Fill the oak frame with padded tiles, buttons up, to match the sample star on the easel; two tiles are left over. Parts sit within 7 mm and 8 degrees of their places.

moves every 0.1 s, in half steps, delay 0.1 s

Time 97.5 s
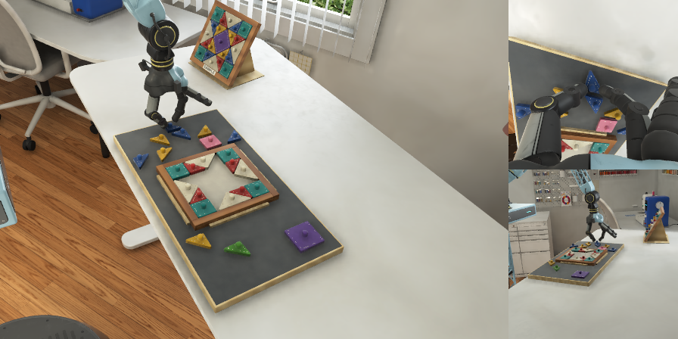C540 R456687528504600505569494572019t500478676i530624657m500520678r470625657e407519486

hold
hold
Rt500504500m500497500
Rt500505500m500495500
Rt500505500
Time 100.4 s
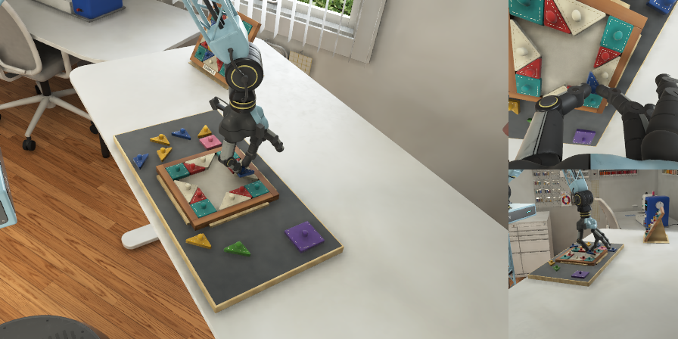C540 R511679472504600505569494572007t500484676i530611667m500515678r470611667e443513455

hold
hold
hold
R500500500
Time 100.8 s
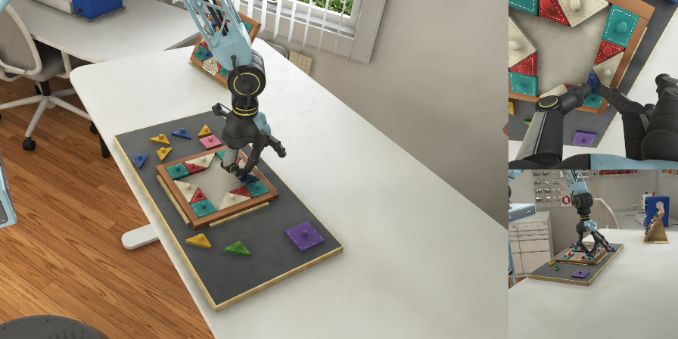C540 R511681471504600505569494572007t500484676i530611667m500515678r470611667e446515454

R500502500
R499502502
R499506504
R499512504
R500514500
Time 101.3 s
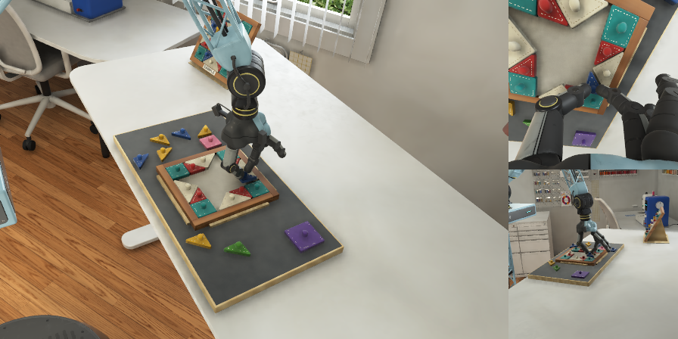C540 R511682471504600505569494572007t500484676i530611667m500515678r470611667e446516455

R503512499
R504510500
R506508500
R506504500
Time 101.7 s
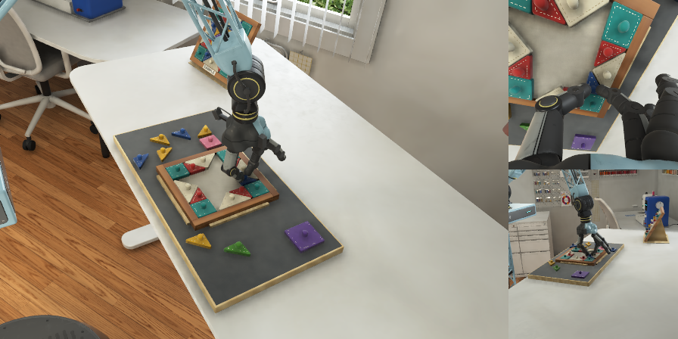C540 R512685471504600505569494572007t500484676i530611667m500515678r470611667e448518455

hold
hold
hold
R500500500t500502500m500497499
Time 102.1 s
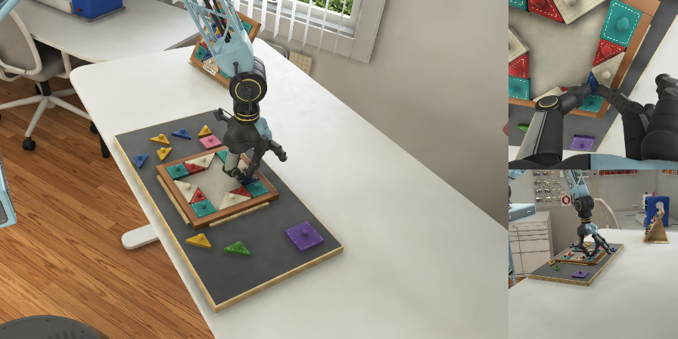C540 R513685472504600505569494572007t500484676i530611667m500515678r470611667e449518455

Rt500501500m500499500
Rt500499500m500501500
R500498500
Rt500499500m500501500
